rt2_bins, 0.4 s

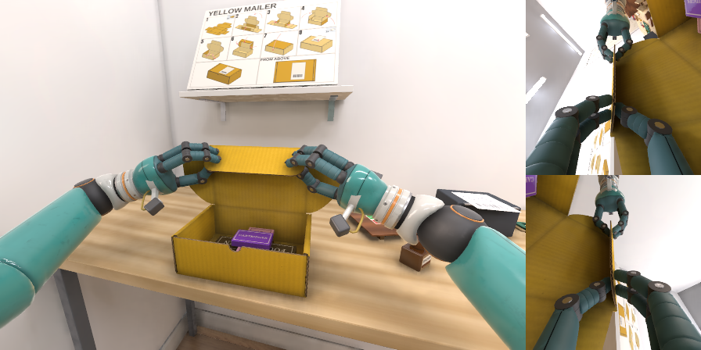R 585 47 990, 38 88 28, -59 0 81, 0, tips 0 -8 145, 12 8 146, -12 8 146. L 587 211 989, 37 -89 28, 61 0 -79, 0, tips 0 7 145, 12 -9 146, -12 -8 146. Base. Head 13 15. Camera 198 21 1068, 94 22 -25, 22 -97 0

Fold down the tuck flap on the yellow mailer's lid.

0 124 121 142 128 214 127 245 128 121 131 128 133 129 128 137 131 123 135 141 129 214 128 245 128 136 131 128 123 129 128 119 131 128 128 128 128 128
